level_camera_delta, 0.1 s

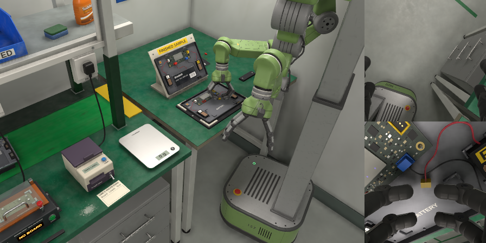R 213 959 1283, 1 96 -29, 100 0 5, 21, tips 18 -20 130, 18 17 130, -18 18 129, -18 -18 130. L 233 734 760, -17 93 -34, -98 -11 19, 126, tips 18 74 147, 18 -74 147, -18 -74 147, -18 74 147. Base. Camera 1746, 2 65 76, 100 -3 0

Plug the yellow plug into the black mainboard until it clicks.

R501508500500500500501t500500500i500502501m500501501r500500500 B500500500
